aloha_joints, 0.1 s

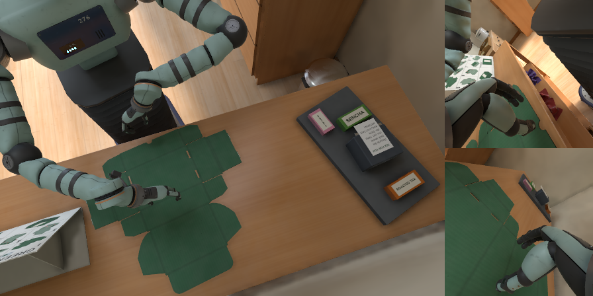R joints 64 27 -43 70 92 -73 -17, 598 -34 89, 14 -2 -99, 28 96 2, 70, tips 13 -2 104, 18 81 105, 3 81 105. L joints 74 48 -79 128 81 -57 16, 327 7 93, 10 2 -99, 8 100 3, 37, tips 13 -15 104, 18 -64 105, 4 -64 105. Torso joints 248. Base. Camera 842 67 983, -31 15 -94, 51 86 -3
[1.290, 0.844, -1.384, 2.226, 1.409, -0.987, 0.280, 0.46, 0.013, -0.015, 0.104, 0.018, -0.064, 0.105, 0.004, -0.064, 0.105, 1.114, 0.478, -0.755, 1.220, 1.602, -1.270, -0.289, 0.87, 0.013, -0.002, 0.104, 0.018, 0.081, 0.105, 0.003, 0.081, 0.105, 0.248, 0.000, 0.000, 0.000]

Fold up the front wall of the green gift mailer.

[1.271, 0.843, -1.390, 2.219, 1.394, -0.979, 0.267, 0.46, 0.013, -0.014, 0.104, 0.018, -0.064, 0.105, 0.004, -0.065, 0.105, 1.093, 0.450, -0.762, 1.183, 1.575, -1.233, -0.327, 0.87, 0.013, -0.002, 0.104, 0.018, 0.080, 0.105, 0.003, 0.080, 0.105, 0.248, 0.000, 0.000, 0.000]
